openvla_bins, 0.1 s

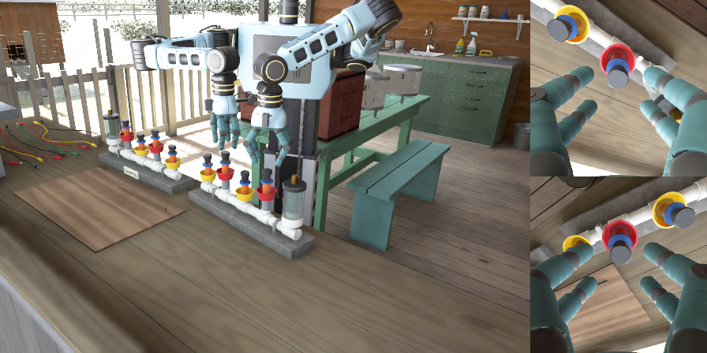R -113 -100 1136, -2 91 41, 36 39 -85, 44, tips 19 -30 131, 19 30 131, -19 30 131, -19 -30 131. L 7 -49 1024, -2 92 40, 98 11 -19, 43, tips 19 30 131, 19 -30 131, -19 -30 131, -19 30 131. Base. Camera 1465, 3 -92 -40

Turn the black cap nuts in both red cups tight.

128 133 129 129 117 120 60 128 129 128 128 126 128 128 126 128 128 130 128 127 133 129 131 114 121 54 128 125 128 128 133 127 128 133 127 128 123 127 128 128 128
